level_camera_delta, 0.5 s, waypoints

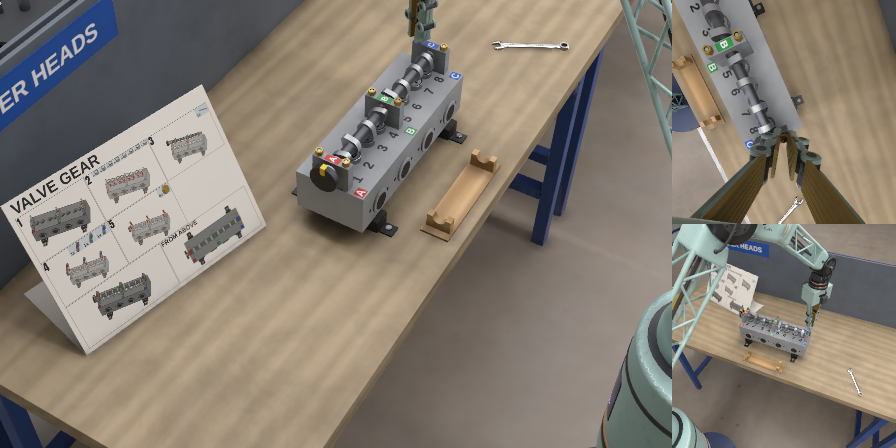R 165 1232 1645, 0 100 0, -46 0 89, 11. Camera 1438, 0 74 67, 100 0 0

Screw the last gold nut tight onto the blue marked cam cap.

R500504500500591500489
